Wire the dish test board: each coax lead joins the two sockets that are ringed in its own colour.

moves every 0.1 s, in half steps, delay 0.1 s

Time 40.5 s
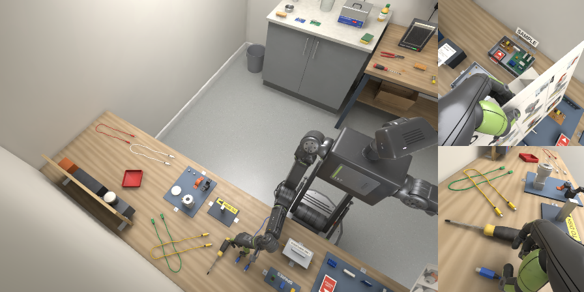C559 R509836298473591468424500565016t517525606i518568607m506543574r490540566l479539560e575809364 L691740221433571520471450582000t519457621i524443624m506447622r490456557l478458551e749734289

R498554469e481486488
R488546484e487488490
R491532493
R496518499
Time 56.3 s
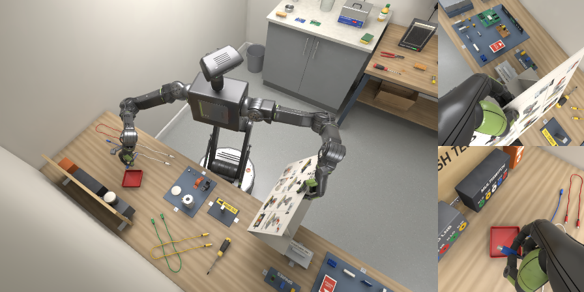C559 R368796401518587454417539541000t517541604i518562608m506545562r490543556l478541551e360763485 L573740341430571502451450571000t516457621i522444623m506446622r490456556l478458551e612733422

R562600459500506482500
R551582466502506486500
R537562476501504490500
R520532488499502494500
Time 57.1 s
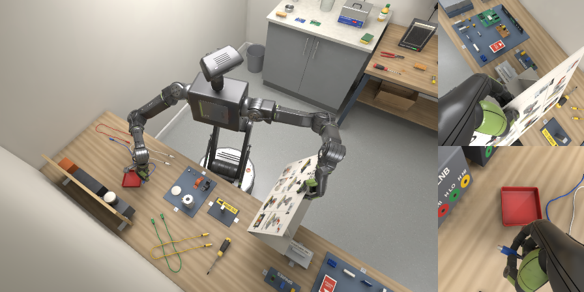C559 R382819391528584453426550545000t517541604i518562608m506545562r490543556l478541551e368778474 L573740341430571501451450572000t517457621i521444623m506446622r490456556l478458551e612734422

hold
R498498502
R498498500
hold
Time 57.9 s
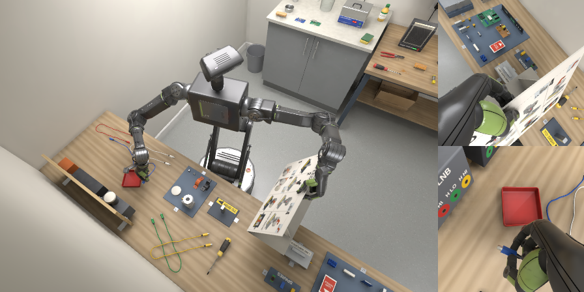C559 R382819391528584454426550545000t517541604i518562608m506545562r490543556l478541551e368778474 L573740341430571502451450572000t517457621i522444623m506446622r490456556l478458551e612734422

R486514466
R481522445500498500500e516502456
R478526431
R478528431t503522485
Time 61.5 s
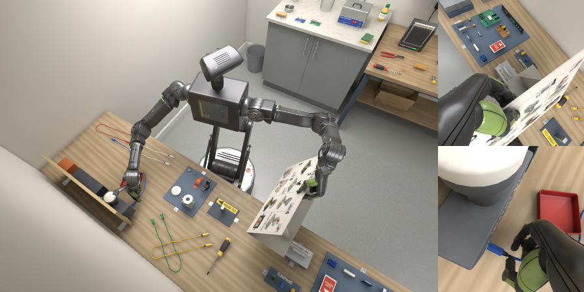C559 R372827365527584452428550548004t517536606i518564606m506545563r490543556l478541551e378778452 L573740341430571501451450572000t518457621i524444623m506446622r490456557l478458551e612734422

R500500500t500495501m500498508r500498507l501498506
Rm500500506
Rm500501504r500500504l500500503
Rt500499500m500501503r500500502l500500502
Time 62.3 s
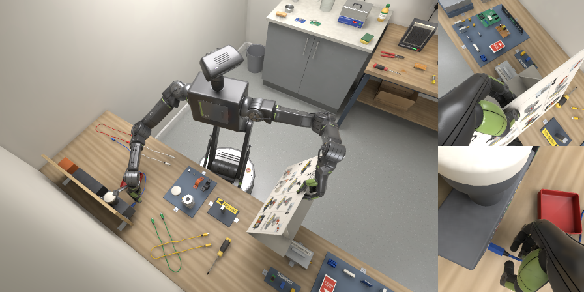C559 R372828364527584453428550548006t517532607i518562608m506543574r490540566l479539559e378778452 L573740341430571502451450572000t518457621i524444623m506446622r490456557l478458551e612734422

Ri500494500
Ri501494500
Rt500501500i501494500
Rt500502500i501495499
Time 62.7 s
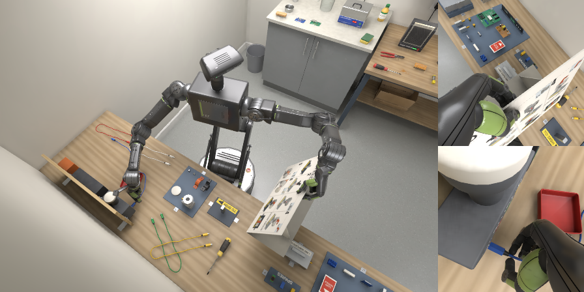C559 R372828364527584453428550548000t517535607i519555609m506543574r490540566l479539559e378778452 L573740341430571502451450572000t518457621i524444623m506446622r490456557l478458551e612734422

Rt500503500i500494499
Rt500504499
Rt500505500i501494498
Rt501501499i501498498
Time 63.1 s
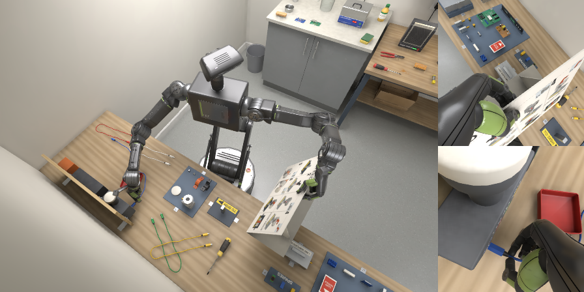C559 R372828364527584453428550548000t517536607i519552609m506543574r490540566l479539559e378778452 L573740341430571502451450572000t518457621i524444623m506446622r490456557l478458551e612734422

Rt502513492i503487490m500500498r500500499l500500499
Rt503521485i505480483m500500497r500500497l501500497
Rt503517489i504483487m500500497
Rt502518489i504482487m500500497r500500497l501501497
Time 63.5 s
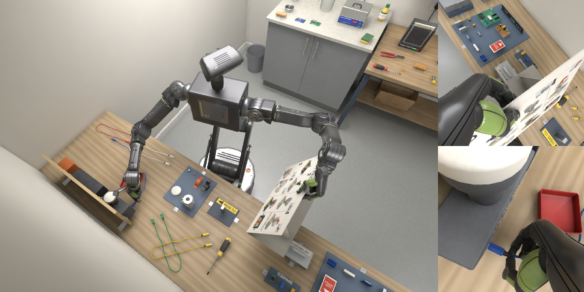C559 R372828364527584453428550548000t518539606i519551607m506543572r490540564l479539557e378778452 L573740341430571502451450572000t518457621i524444623m506446622r490456557l478458551e612734422

Rt503520487i505480485m500500497r500500497
Rm500500497l500500498
Rm500500497r500500497l500500498
Rt503523484i505478482m500500497l500500498
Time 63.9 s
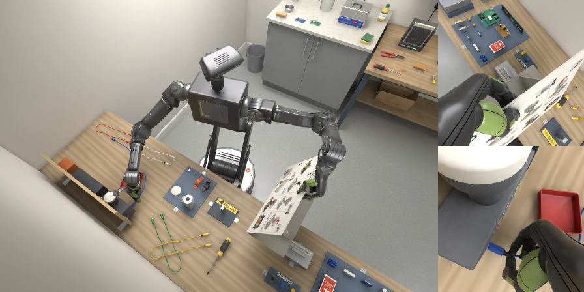C559 R372828364527584453428550548000t518539606i519551607m506544568r490540561l479540555e378778452 L573740341430571502451450572000t518457621i524444623m506446622r490456557l478458551e612734422

Rt504527479i506475477m500500497r500501497l500501498
Rt505529476i507473474m500500497l500501498
R498498500r500501498
R496498498t504525481i506476479m500501497r499501498l500501498
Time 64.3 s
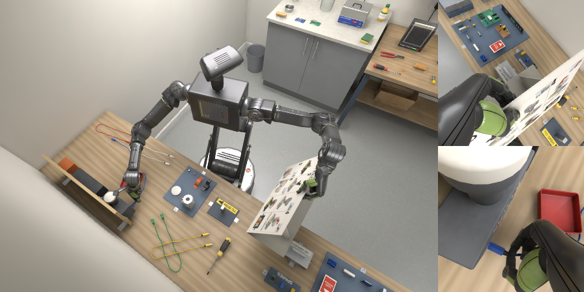C559 R372828364527584453428550548000t519540605i519551607m506544564r490541558l479541552e378778452 L573740341430571502451450572000t518457621i524444623m506446622r490456557l478458551e612734422

R495498495t503521485i505478483r499501497
R493498493t502518488i504480486m500501498
R491498491t503521485i505478483m500501499r500502499
R491498491t504524482i506476480m500501500
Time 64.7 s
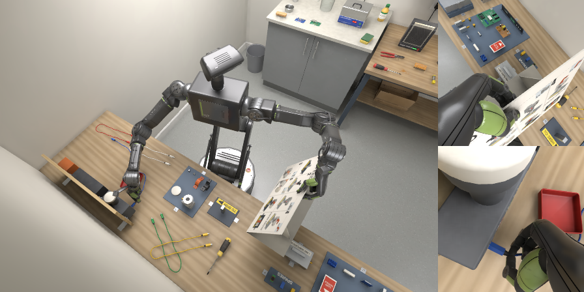C559 R372828364527584453428550548000t518540605i519551607m506545562r490542555l478542550e379778451 L573740342430571502451450572000t518457621i524444623m506446622r490456557l478458551e612734422

R489496491t504527478i507474476m500500501
Rt505529475i508472473
R489494489
Rr500500501l500500501
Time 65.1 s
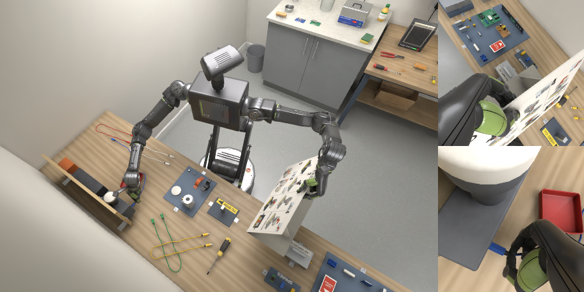C559 R372828364527584453428550548000t518541605i519552606m506545562r490543555l478542550e379778450 L574740342430571501451450572000t518457621i524444623m506446622r490456557l478458551e612733422

Rt505527476i508471474
L496496499
hold
R491494493t505524480i507474478m500500501
R494494497t502511492i503487491m500499505r500500503l500500502
R494496499500500500500t500494501i499507500m500499509r500496506l501497505 Lt505454460i496519491
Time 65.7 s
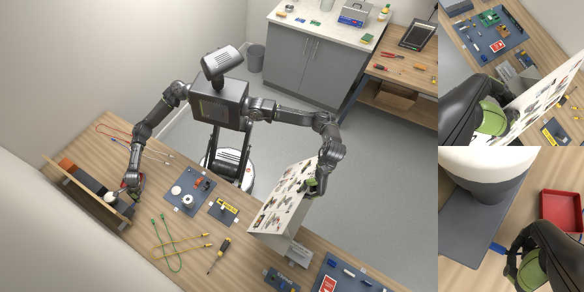C559 R372828363527584453428550548000t518542605i519553606m506545563r490543556l478542551e379778450 L574740342430571501451450572000t518457621i524444623m506446622r490456557l478458551e612733422

Rt499486502i498515501m500499509r500496507l501497507
R496494499t500483503i498516501r500498506
Rt500487502m500500503l500500504 Lt505455461i502517492m498520486
R500486516t500496500i500502500m500500502 Lt504456462i503519491m498520486
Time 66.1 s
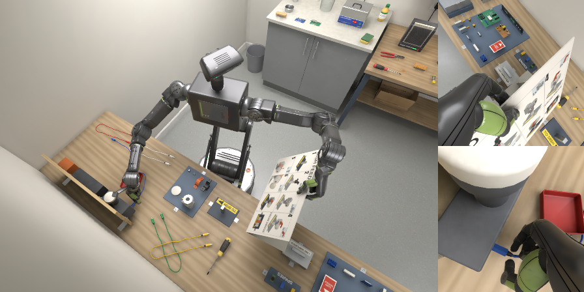C559 R371828363527584453428550548010t517529606i518565607m506544572r490539564l479539558e379778450 L573740341430571502451450571000t518455620i517443623m506447622r490457556l478458551e612733422

R501470538t500501499r500500502
R507460555r500500501
R512464562 Lt503456463i500521490m498519487
R512474550t500501500
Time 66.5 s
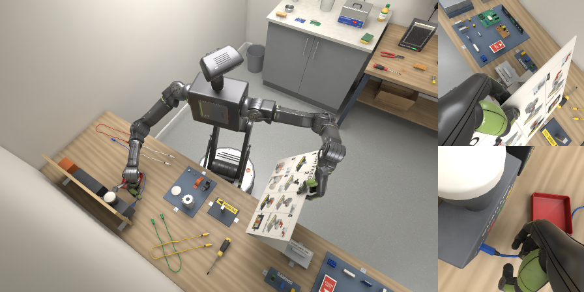C559 R372823369527584453428550548015t517526606i518568607m506543574r490540566l478539560e375777456 L573740341430571501451450572000t520456620i521443624m507447622r490456556l478458551e612734422

R507488525
hold
Lt501458464i502522490m499520487
hold
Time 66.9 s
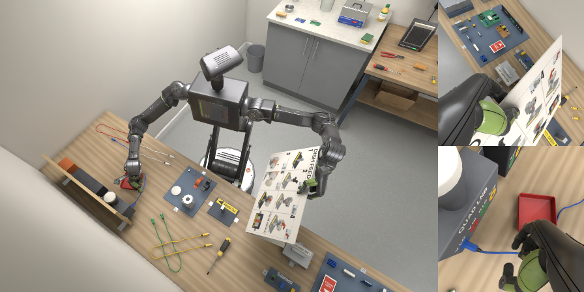C559 R374819376527584452428550548014t517527606i518567607m506543574r490540566l478539560e372778461 L573740341430571501451450572000t520454620i517442624m505447621r490457556l478458551e612734422

R501496506501492508500
R509494511501480524500
R514492516499466540500
R518494520495454554500
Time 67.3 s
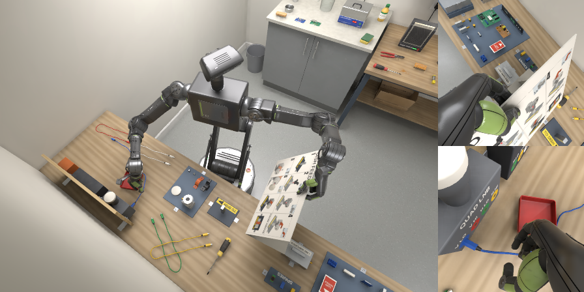C559 R375819376523586455421544543014t517527606i518567607m506543574r490540566l478539560e372777462 L573740341430571501451450572000t520455620i522442624m505447622r490457556l478458551e612734422

R519494525489448557500e479492538
R521494525481446556500e475490551
R515494522478450548500
R512498520479456536500
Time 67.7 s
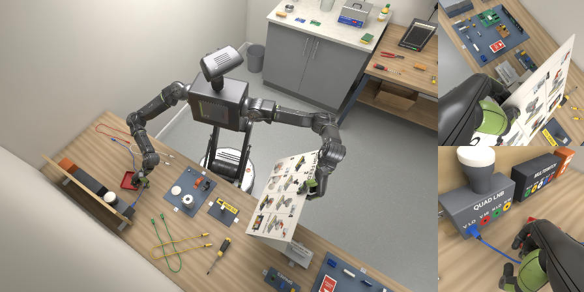C559 R378818380503588453401508508014t517527606i518567607m506543574r490540566l478539560e368776470 L573740341430571502451450572000t520455620i522442624m505447622r490456556l478458551e612734422

R508500515485470522500
hold
R500496502498498502500 Lt499457464
hold
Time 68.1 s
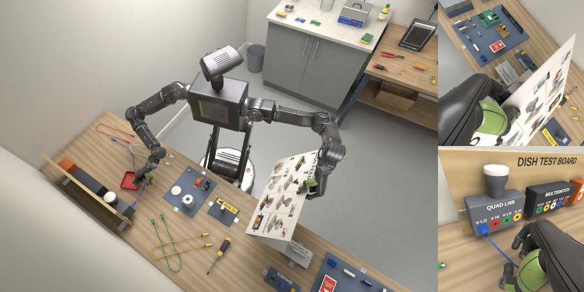C559 R380818383498583444402488486014t517527606i518567607m506543574r490540566l478539560e365775478 L573740341430571501451450572000t520455620i522442624m505447622r490456556l478458551e612733422

hold
B501497498
B502489494
B504477488
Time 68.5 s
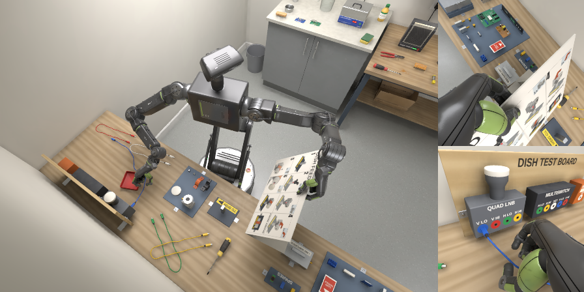C559 R380817383498583444402488486014t517527606i518567607m506543574r490540566l478539560e365775479 L573740341430571502451450572000t520455621i522442624m505447622r490456556l478458551e611733422

B506464482
B508454477
Lt499458465 B509446473
B509440470
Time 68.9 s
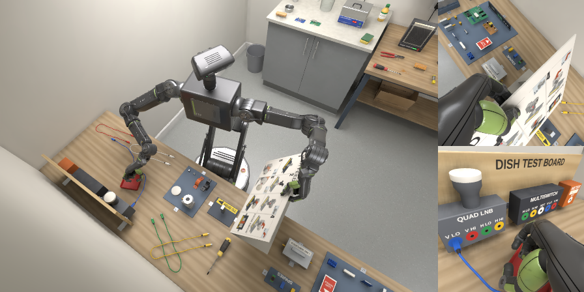C559 R361817391495583444401488491014t517527606i518567607m506543574r490540566l478539560e351775488 L552740340430571505455450574000t520455621i522442624m505447622r490456556l478458551e595733419

R504498501 B509437468
B510436467
B510438468
B509443471
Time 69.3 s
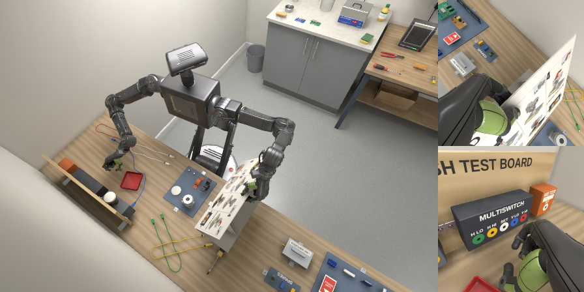C559 R326817410490583445401488501014t517527606i518567607m506543574r490540566l478539560e326775507 L511740341431571512462450578000t520455621i522442624m505447622r490456556l478458551e561734415

B508449474
B507458478
B505468483
B503480490
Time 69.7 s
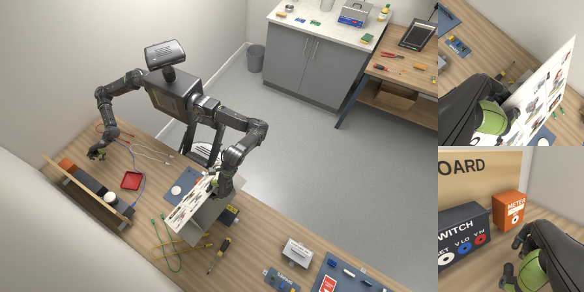C559 R298818429486583445401489508014t517527606i518567607m506543574r490540566l478539560e306775525 L477739345432572517468451581000t520455621i522442624m505447622r490456556l478458551e534734415

B502492496
hold
hold
hold
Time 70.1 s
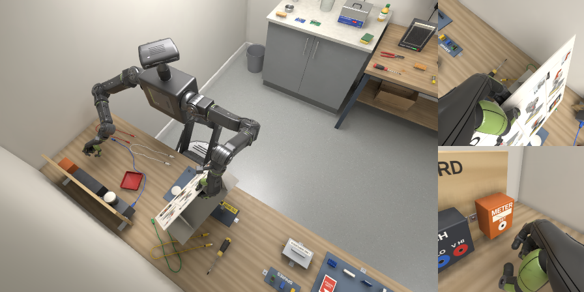C559 R293817433485583446401488510014t517527606i518567607m506543574r490540566l478539560e302775529 L470740346432571518470450581000t520455621i522442624m505447622r490456556l478458551e527734415

hold
hold
hold
hold
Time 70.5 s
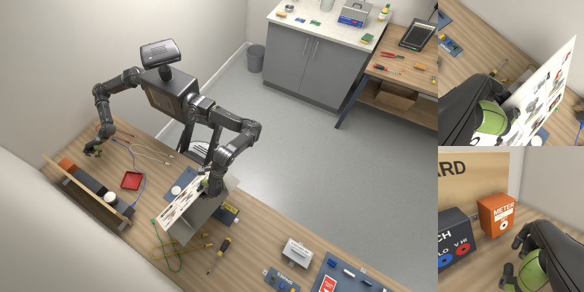C559 R293817433484583446401488510014t517527606i518567607m506543574r490540566l478539560e302775529 L470740346432571518470450581000t520455621i522442624m505447622r490456556l478458551e527733415

hold
R502490500504482497500
R502482498509460491500
R502474498514444488500 L497494506
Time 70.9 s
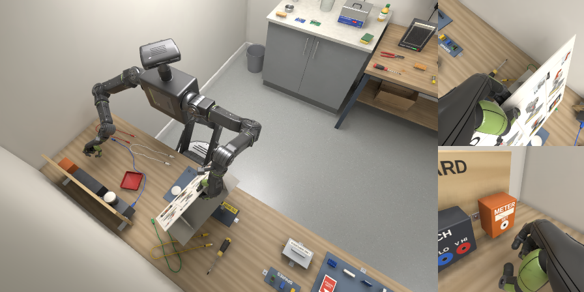C559 R293817432488584446401489505014t517527606i518567607m506543574r490540566l478539560e301774531 L470740346432571519470450581000t520455621i522442624m505447622r490456556l478458551e527734415

R506470497518434486500
R507470495522428489500
R509470495521426493500
R509472495517426494500 Lt498458466
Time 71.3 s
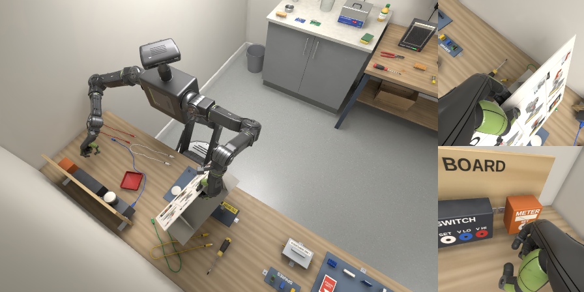C559 R296812432518590460409499459014t517527606i518567607m506543574r490540566l478539560e299763538 L470740346432571518470450581000t520455621i522442624m505447622r490456556l478458551e527733415

R508476497516424498500
R510480499514424500500e493480479
R512482502512422502500e494488469
R511484505510422503500e495496459
